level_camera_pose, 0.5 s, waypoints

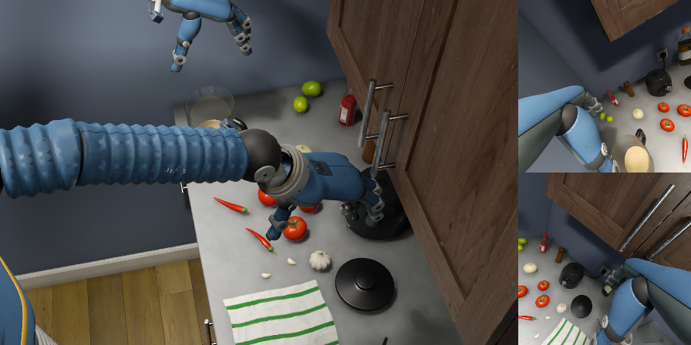R 115 1029 710, 0 100 0, 92 0 39, 154, tips 26 -17 196, 37 167 199, 7 168 200, -22 168 194. L -119 1077 1232, 0 100 0, -92 0 -39, 154, tips 26 17 196, 37 -167 198, 7 -168 200, -22 -169 194. Camera 2362, 0 78 62, 100 0 0
R529757427500600500592500539154t500500500i500500500m500500500r500500500 L470769558500600500408500461154t500500500i500500500m500500500r500500500

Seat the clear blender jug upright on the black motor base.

L472772555508600496411505455154
